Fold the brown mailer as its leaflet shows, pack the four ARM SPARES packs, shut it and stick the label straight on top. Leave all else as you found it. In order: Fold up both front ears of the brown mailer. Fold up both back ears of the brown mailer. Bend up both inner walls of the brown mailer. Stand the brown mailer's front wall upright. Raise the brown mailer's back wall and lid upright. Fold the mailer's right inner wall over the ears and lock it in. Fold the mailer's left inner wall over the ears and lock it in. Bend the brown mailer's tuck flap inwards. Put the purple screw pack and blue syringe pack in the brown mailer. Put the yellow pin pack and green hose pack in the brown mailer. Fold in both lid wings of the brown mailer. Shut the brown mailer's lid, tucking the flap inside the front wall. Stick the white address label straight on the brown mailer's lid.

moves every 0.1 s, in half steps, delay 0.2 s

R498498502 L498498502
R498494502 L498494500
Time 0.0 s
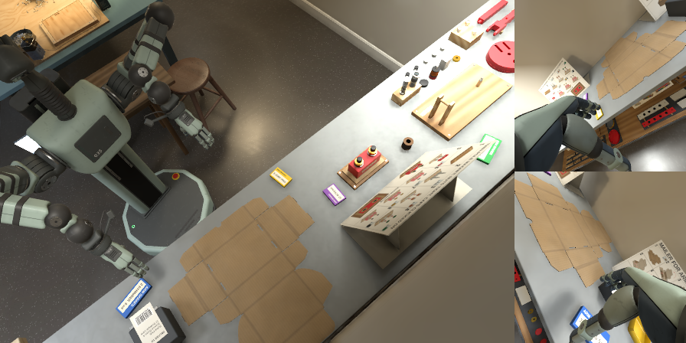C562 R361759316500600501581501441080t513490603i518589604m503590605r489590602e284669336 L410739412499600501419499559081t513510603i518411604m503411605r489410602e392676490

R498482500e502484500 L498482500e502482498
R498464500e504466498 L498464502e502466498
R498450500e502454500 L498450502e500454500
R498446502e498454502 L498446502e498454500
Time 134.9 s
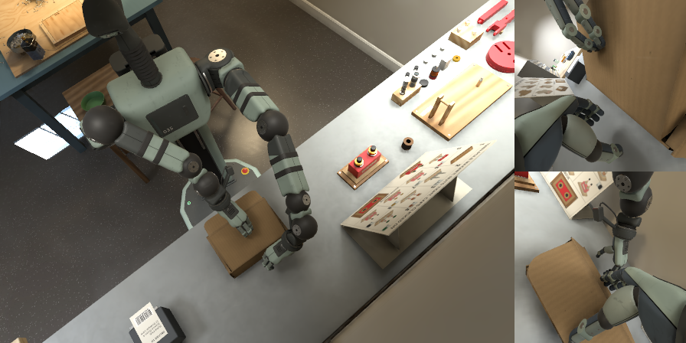C562 R445753344486598513571519432080t513490603i518589604m503590605r489590602e384652371 L474775321500600500589500546053t513494604i518428605m503428605r489428602e478703396

L495498507
hold
hold
hold
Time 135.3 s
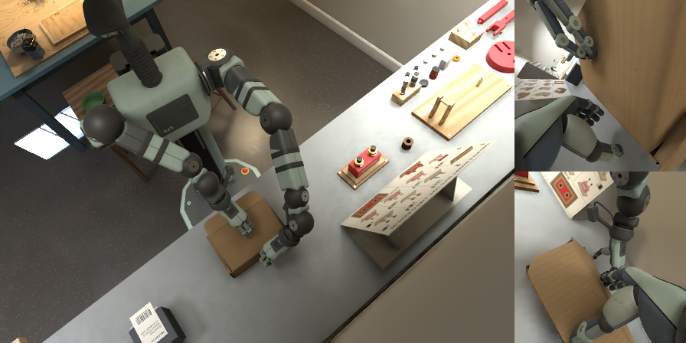C562 R445753344486598513571519432080t513489603i518589604m503590605r489590602e384652371 L472775324500600500589500546053t513494604i518428605m503428605r489428602e481699398

Rt499502501
Rt499503501 L496498504
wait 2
Ri499500500 L500504518500496500500
R498502500t500503500 L501510530500492500500
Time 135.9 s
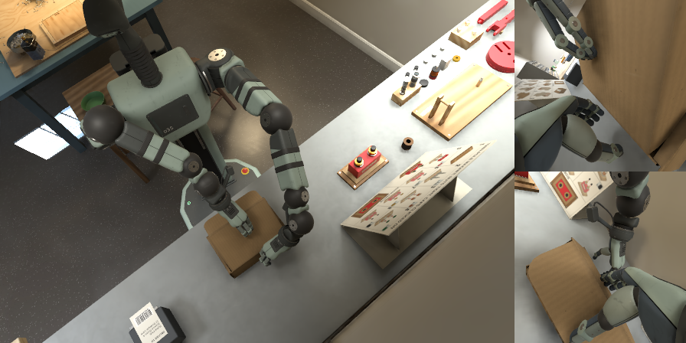C562 R445753344486598513571519432080t512490603i518589604m503590605r489590602e384652371 L472775324500600500589500546053t513494604i518428605m503428605r489428602e481699398

R500510498495496494500 L501508526500492500500
R503518494491494489500i500499500
R505520489489494487500
R505520487489494489500t499503501
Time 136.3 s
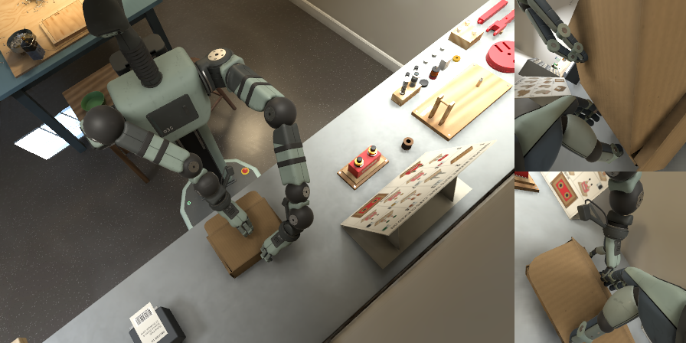C562 R446754344487598512572518433080t513490603i517590604m503590605r489590602e384652371 L473776328500600499587500550053t513494604i517427605m503428605r489428602e484696401

R507520487493496493500t499504501
R507520487 Li501501500
R509518485t499506501
R509516485t499506501
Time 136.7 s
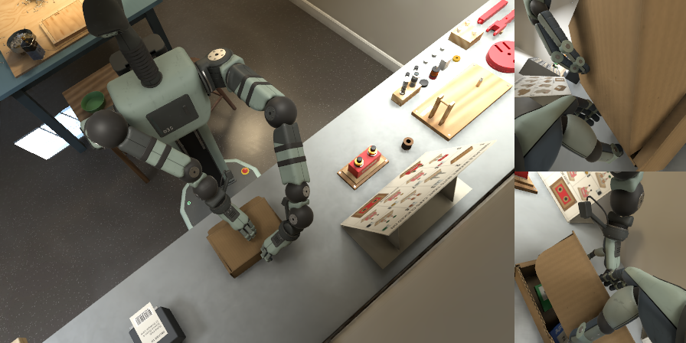C562 R447758342494600506575509435080t513490603i517589604m503590605r489590602e385654369 L472777328500600500586500550053t513494604i517428605m503428605r489428602e485696401

R505512489 Li502501501
Rt499503500 L496500504
Rt499501499
hold
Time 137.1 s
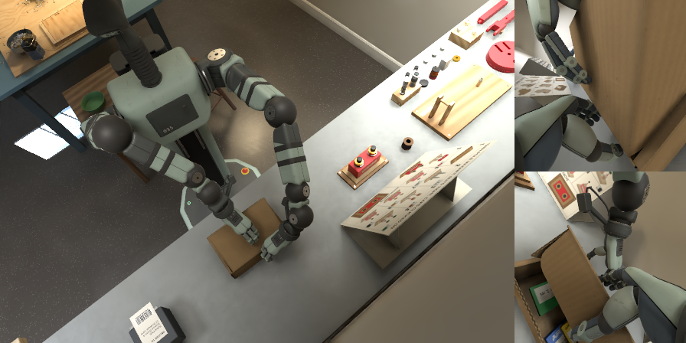C562 R449760339494600505575508435080t513493604i517589604m503590605r489590602e387657367 L473776328500600499586500551053t513494604i517429605m503428605r489428602e485696401

Rt499501500 Li503500500
Rt499502501
hold
hold
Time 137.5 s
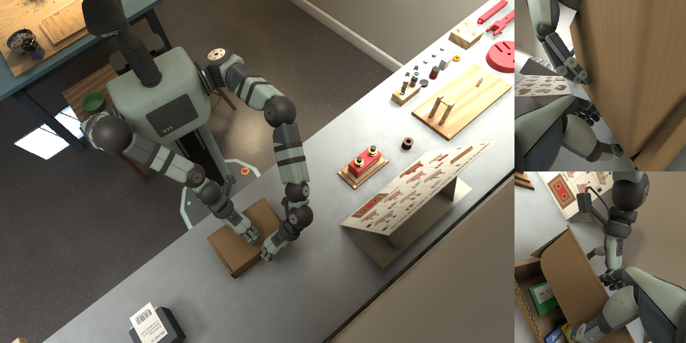C562 R449760339494600505575508435080t513492602i517589604m503590605r489590602e387657367 L473776328500600499586500551053t513494604i517428606m503428605r489428602e484696401

Li503500500
Rt498505501
Rt498504501
Li504500499
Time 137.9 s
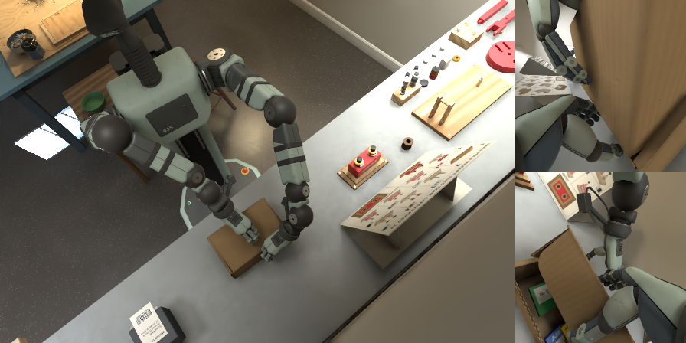C562 R449760339494600505575508435080t513490603i517589604m503590605r489590602e387657367 L473776328500600499586500551053t513494604i517428606m503428605r489428602e484696401

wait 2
Li503499500
hold
Li503499501
Rt498503500
R500508498498500498500
R498518500491500489500t498503500
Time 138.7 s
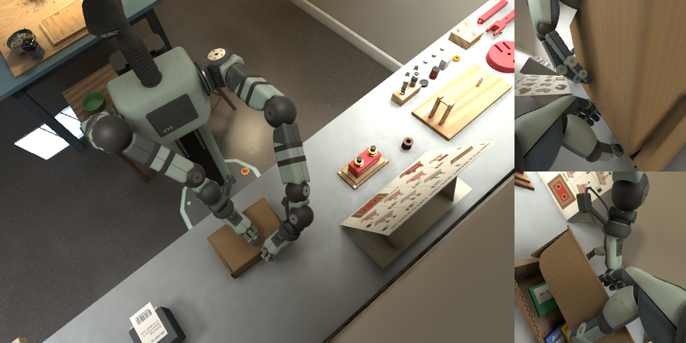C562 R449760339494600505575508435080t513491603i517589604m503590605r489590602e387657367 L473776328500600500586500551053t513494604i518428605m503428605r489428602e485696401

R494528505482500480500e504520483
R492536505477500476500e505530471
R492536505482498478500
R493530509493498491500
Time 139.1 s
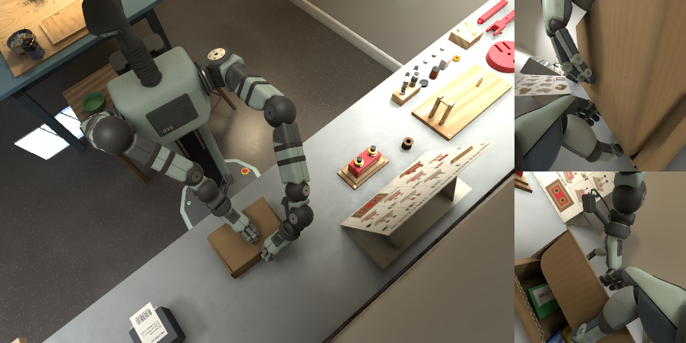C562 R448763341504600496576495435080t512492603i517589604m503590605r489590602e387658367 L473776328500600499586500551053t513494604i518428605m503428605r489428602e484696401

R493526513507500507500
R495526515520500522500t500502500i501498501
R496528517527500529500m500496501
R495528515525498526500i502492504m501492503 Li504499500
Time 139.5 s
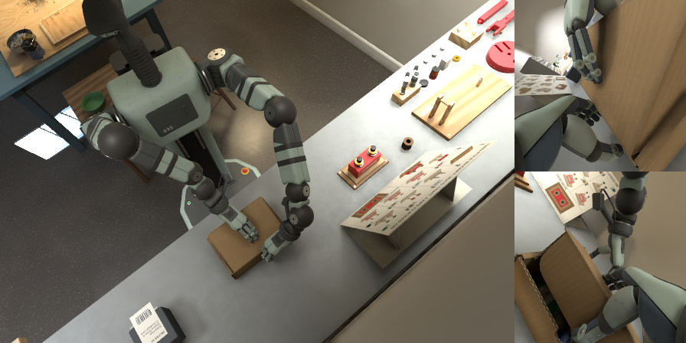C562 R447767343508599492575489435080t512492603i516594602m503595604r489591602e389661365 L473776328500600500586500551053t513494604i517428606m503428605r489428602e485696401

R497526508516498516500i502490504m501489503r501497501
Rt498503501i502491503m502488504
R497514506i502492503m502487504r500499500
Rt497505501m502486504r500501500 Li503498499
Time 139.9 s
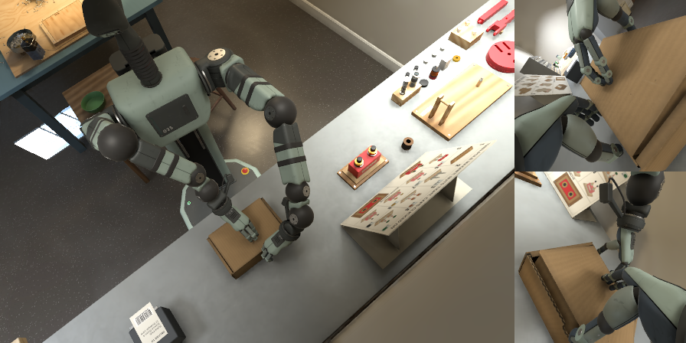C562 R446769344498600501576502435080t514490602i517591603m502596603r490590602e389662364 L473776327500600500586500551053t513494604i518429606m503428605r489428602e485696401

Ri502493502m503486504r500501500
Rm503485504
Rt496506501m503483504
Rm503482504 Li502497500
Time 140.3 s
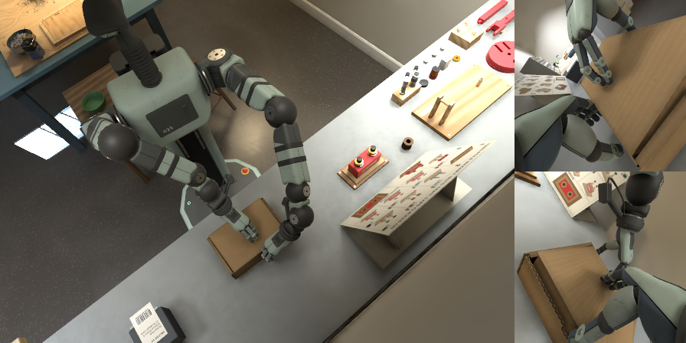C562 R447769344498600501575502434080t514489602i518590604m502595604r490590602e389662364 L473776328500600500586500551052t513494604i518429605m503428605r489428602e485696401

Rm503481504
Rm503480504 Li502496501
Rt495506501i500493502m503479504
Rm503478504
Rm503477504
Ri500493502m503476503
Rt495507501i500492502m504476503
Rt494507501i499491502m504475502 Li502499499
Rm504474502
Ri499491502m504473502
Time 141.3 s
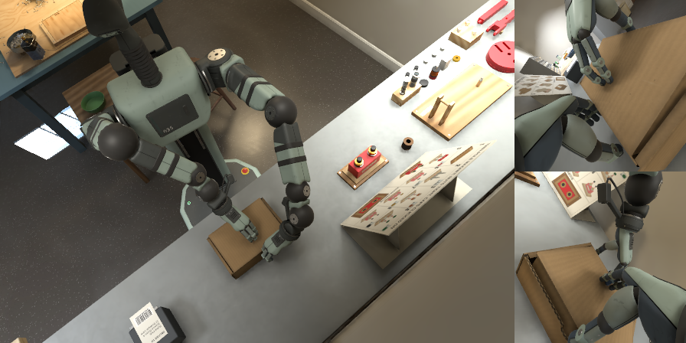C562 R447768344499600500575501434080t514488602i518587605m502594605r490590602e389661364 L473776328500600500586500551053t513494604i518427606m503428605r489428602e485696401

Ri500491502
Rm503474502
Rt494508501i499490502m503473501
Ri499489502
Rm503473501
Rm503473501 Li502498500
R493518509t494508501
Li502498501
Rm502474501
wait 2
Ri500490502m502473501
hold
Rm502473502 Li502499499
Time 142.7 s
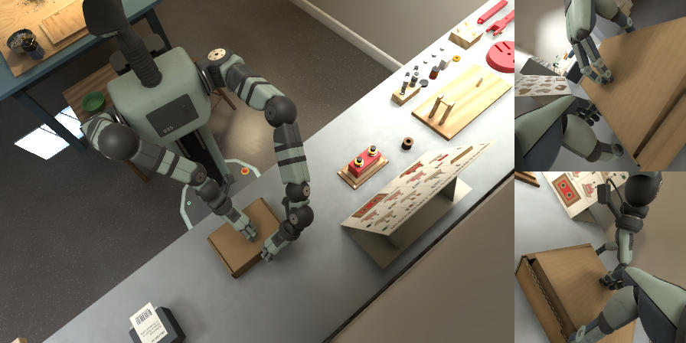C562 R447768344499600500575501434080t513486602i517584606m504590605r490590602e389661364 L473776328500600500586500551053t513494604i518428605m503428605r489428602e485696401

hold
hold
Rt494509501
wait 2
Rt493510502
hold
Li502497500
Rt500503501i501503499m500486499 Li501499500
Rt505496500i501512498m500499500
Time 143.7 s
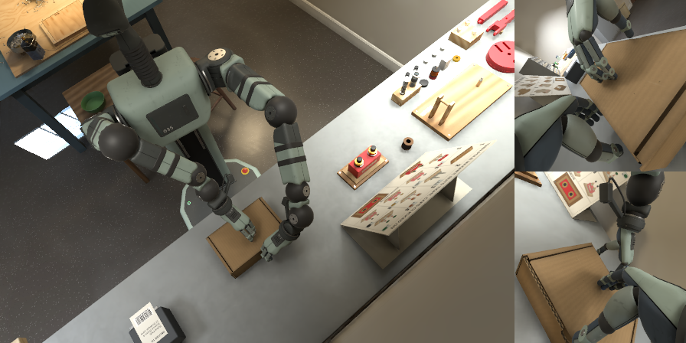C562 R446770345498600502576503435068t507493603i517576607m506571607r490590602e389662364 L472777328500600500586500550053t513494604i519427605m503428605r489428602e485696401

Rt506494500i501514498m500505501
Ri501514496m500510501
Rm500513501 Li500500501
Ri500502500m499517501
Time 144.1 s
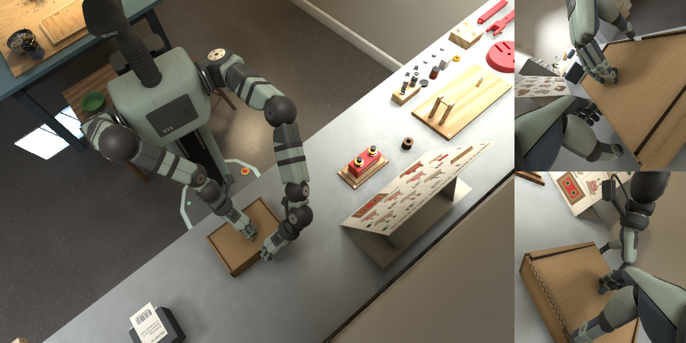C562 R446770345496600504576505435073t511490603i518587605m505566606r490590602e389662364 L472777328500600500586500550053t513494604i519427605m503428605r489428602e485696401

Rm499520500 Li499500500
Ri499498501m498523499 Li499501500
Rm498524499
Rm498523498
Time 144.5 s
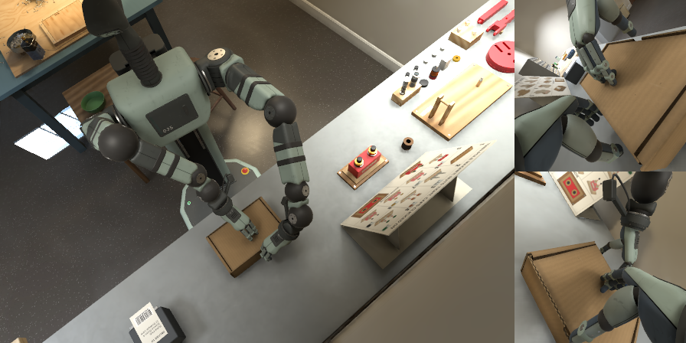C562 R446770345495600504576506435079t512489603i518590604m504573605r490590602e389662364 L472776328500600500587500550053t513494604i518427606m503428605r489428602e485696401

Rm499521497
Rm499518497
Li501501499
Rm500505500
